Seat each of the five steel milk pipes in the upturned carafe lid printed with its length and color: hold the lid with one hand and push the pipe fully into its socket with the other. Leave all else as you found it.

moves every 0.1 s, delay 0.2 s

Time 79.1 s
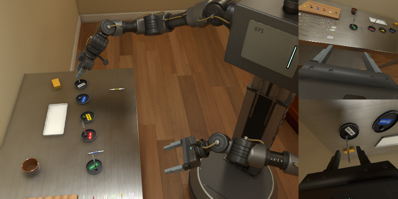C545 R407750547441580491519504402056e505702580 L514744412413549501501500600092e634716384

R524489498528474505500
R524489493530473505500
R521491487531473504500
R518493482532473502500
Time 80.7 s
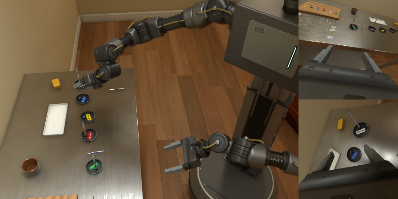C545 R419749520432567531566535567093e491696559 L514744412413549501501500600092e634716384

R497512495518488493500
R499508499511493495500
R500503501505497498500
R501501500502499499500
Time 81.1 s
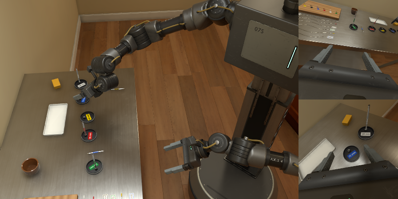C545 R417754516433564539552503585093e488696548 L514744412413549501501500600092e634716384

R500500500
hold
hold
R500503501
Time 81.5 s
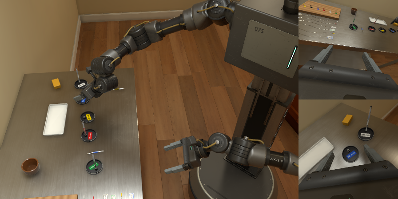C545 R417754516434564539551500586093e488696547 L514744412413549501501500600092e634716384

R498508502
R496514503
R494518504
R495518504
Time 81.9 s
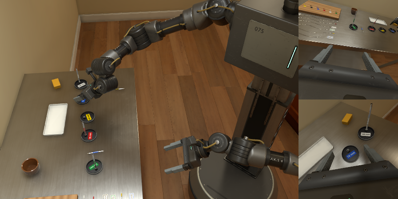C545 R417757516434564540551500586093e488696547 L514744412413549501501500600092e634716384

R496515504
R497510502
R498507502
hold
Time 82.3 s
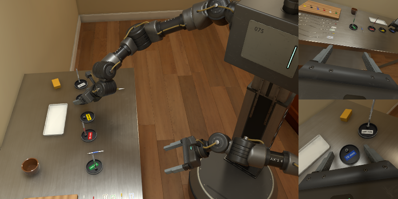C545 R415763518434564540551500586093e488696547 L514744412413549501501500600092e634716384

hold
hold
R500500500500500500467
hold
hold
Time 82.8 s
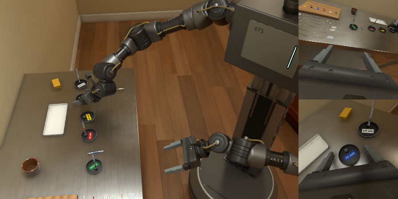C545 R414765518434564539551500586093e488696547 L514744412413549501501500600092e634716384

hold
R501499500
hold
R501498499500499500500
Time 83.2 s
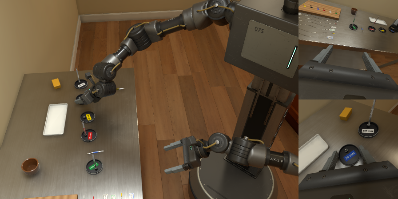C545 R414765518434564539551500586066e488696547 L514744412413549501501500600092e634716384

R503493494500496500492
R507488486500492500500
R516484470500484500500
R526484453500478500500
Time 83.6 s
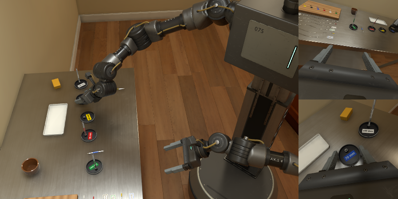C545 R415764517433564538549500587066e488696548 L514744412413549501501500600092e634716384

R533486441500473500500
R536489436500472500500
R538492434500470500500
R538495434500470500500
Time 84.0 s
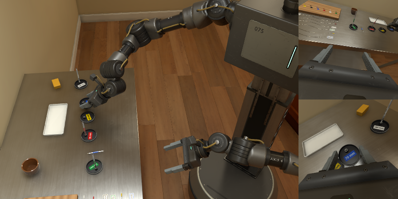C545 R423758501425564519525500597066e488694551 L514744412413549501501500600092e634716384

R539497434499471500500
R540498433499471500500
R541499433499470500500
R541500434500470500500
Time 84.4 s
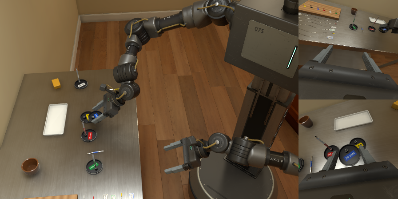C545 R438755476423563489486500599066e486691549 L514744412413549501501500600092e634716384

R541501434500470500500
R542503434500470500500
R542504434499470500500
R542506436499470500500
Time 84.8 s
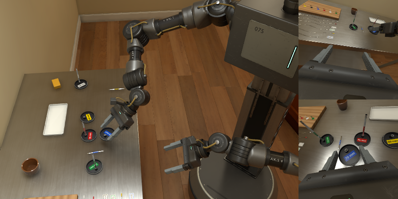C545 R454756450434564461449499586066e485690542 L514744412413549501501500600092e634716384

R540508440499472500500
R537510445500474500500
R530511456500479500500
R523513466500483500500
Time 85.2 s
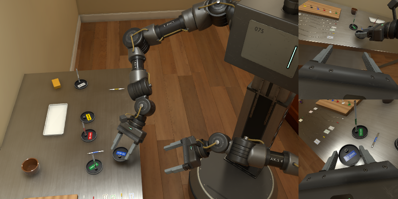C545 R470758425454564438419500559066e486693530 L514744412413549501501500600092e634716384

R515512479500488500500
R508510489500492500500
R503506497
hold
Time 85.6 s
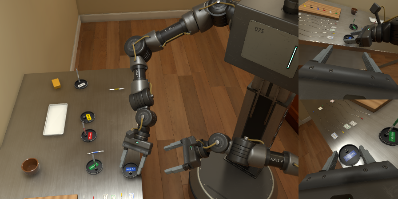C545 R479763411470564429408500538066e488696520 L514744412413549501501500600092e634716384

hold
R500500500
hold
R500500500500500500515
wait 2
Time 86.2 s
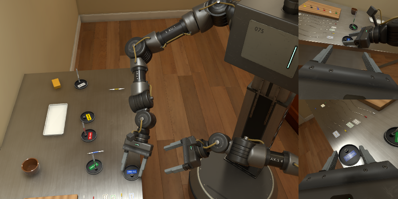C545 R480765410473564428406500535066e488696519 L514744412413549501501500600092e634716384

hold
R499496501500503500500
R498491503500507500500
R491483510499514500500 L497500500
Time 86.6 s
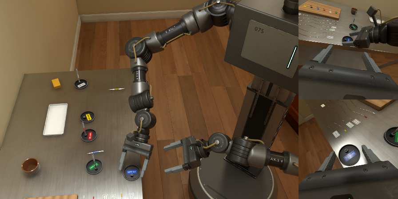C545 R480765410473564428406500535081e488696519 L514744412413549501501500600092e634716384

R481477521499523500500 L490501500
R470475530500530500500 L478503501
R463480535500534500500 L464506501
R458486537500536500500 L454508501
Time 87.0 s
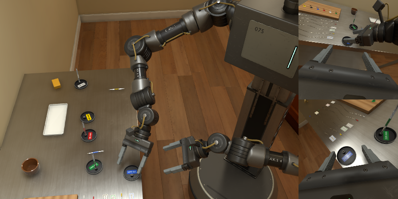C545 R476759414460563434414500552081e487695522 L512744411413549501501500600092e633715385

R456493538500536500500 L449511500
R459498536500533501500 L452514500
R464503532500530501500 L459515500
R475507523500523500500 L472514500
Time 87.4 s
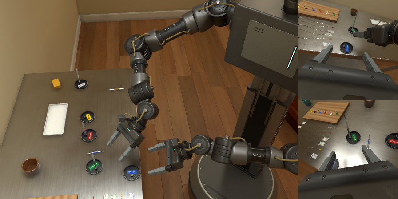C545 R461753428435563458446501584081e488697523 L496748412413549501501500600092e618712393

R485509514501516500500 L483511500
R493508507501509500500 L493508499
L498504500
hold
